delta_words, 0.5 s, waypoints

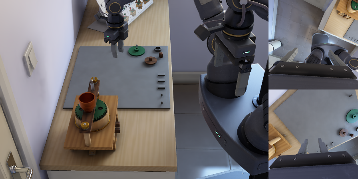R -100 884 1281, 1 100 0, 50 0 87, 36. L 211 577 720, 0 100 0, -25 0 97, 110. Base. Camera 1070, -2 65 76, 100 4 0

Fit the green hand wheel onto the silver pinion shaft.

R right 48 down 82 away 172 cw 12 L right 0 tipaway 0 B500500500
